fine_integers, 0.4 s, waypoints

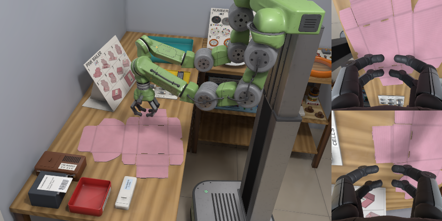R 525 -220 129, 0 18 -98, 0 98 18, 25, tips 18 -23 131, 18 18 131, -18 18 131, -18 -18 131. L 506 20 151, -7 0 -100, 97 -25 -7, 18, tips 18 22 131, 18 -13 131, -18 -13 131, -18 13 131. Base. Camera 454 1321 1070, -2 -82 -57, -100 1 3
52493,-21969,12852,57,-31260,-2807,2461,1843,-2296,13074,1842,1765,13078,-1842,1765,13078,-1842,-1765,13078,50597,1994,15132,-24468,-18987,941,1839,1842,2164,13083,1842,-1275,13072,-1842,-1303,13071,-1842,1275,13072,0,0,0

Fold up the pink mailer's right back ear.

55124,-19274,11880,66,-31215,-3599,1753,1843,-1810,12988,1842,1312,12877,-1842,1312,12877,-1842,-1312,12876,50241,2400,14557,-21044,-22580,1223,634,1842,1358,13066,1842,-1111,13075,-1842,-1127,13073,-1842,1110,13075,-3,42,1
